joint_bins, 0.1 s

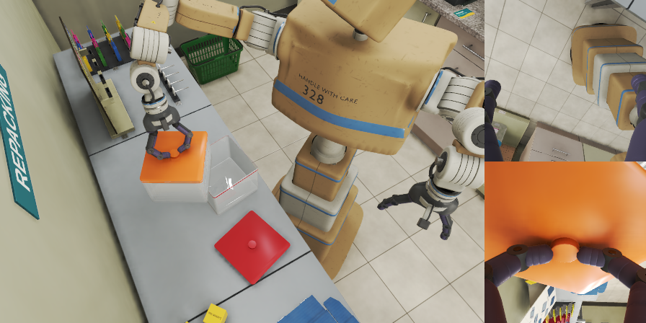R joints 129 50 -115 97 -72 28 -9, 440 -312 1156, 18 29 -94, -86 52 -1, 21, tips 0 -19 131, 0 18 131. L joints 146 44 -123 128 -73 35 -102, 300 297 1152, 0 0 -100, 0 -100 0, 126, tips 0 75 146, 0 -74 147. Torso joints 585. Base. Camera 785 151 1925, -45 -32 -83, -53 85 -4

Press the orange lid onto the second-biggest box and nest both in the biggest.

131 133 129 140 127 130 121 12 128 128 128 128 128 128 128 128 128 128 128 128 128 255 128 128 128 128 128 128 128 128 128 128
